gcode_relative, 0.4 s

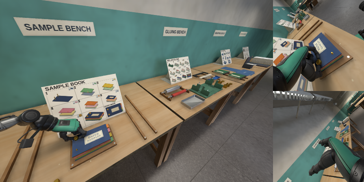R 202 -319 1459, 90 44 8, 41 -89 20, 96, tips 15 -12 123, 21 106 124, 4 106 125, -13 107 122, -28 104 102. L 445 270 867, 1 -1 -100, -34 94 -1, 10, tips 13 -30 106, 24 -65 108, 6 -45 70, -10 -42 62, -21 -40 56. Base. Camera 140 -9 1336, 84 -9 -53, -10 -100 1

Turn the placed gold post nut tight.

T2 G91 G1 X0.0 Y0.0 Z0.0 A0.0 B0.0 C0.0 S0.0
T2 M100 (thumb) 1.8 -9.3 -1.9
T2 M100 (index) 0.4 12.3 -2.9
